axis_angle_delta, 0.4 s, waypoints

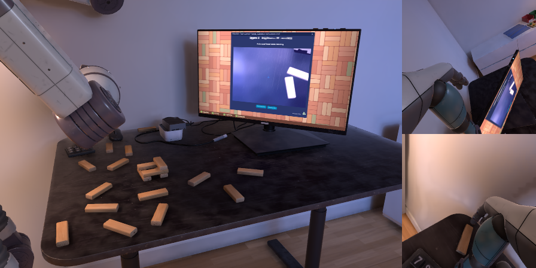R 325 323 31, 0 -1 -100, -24 97 -1, 66, tips 21 -1 153, 22 117 155, 9 54 93. L 814 32 599, 0 0 -100, -100 0 0, 119, tips 21 14 152, 30 -130 154, 6 -130 154. Camera 142 -918 424, 47 82 -32, 86 -50 -1

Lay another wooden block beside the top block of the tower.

right position: -0.3 1.2 0.0; rotation: 0.15 0.44 -0.89 0.1; gripper: 6.6; thumb: 0.0 0.0 0.0; index: 0.0 0.1 0.0; middle: 0.0 0.0 0.0
left position: 0.0 0.0 0.0; thumb: 0.0 0.0 0.0; index: 0.0 0.0 0.0; middle: 0.0 0.0 0.0
